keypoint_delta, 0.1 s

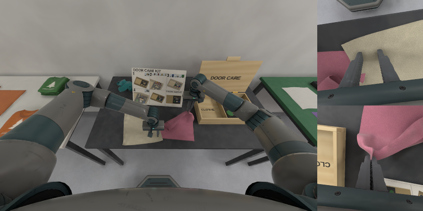R 221 669 483, 1 100 -1, -100 1 3, 2. L -31 757 324, 1 100 0, -100 1 0, 36. Base. Head 0 52. Camera 771, 0 79 61, 100 0 0

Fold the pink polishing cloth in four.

R508521531496501500505501502 L500503499502499500493500500 B500500500
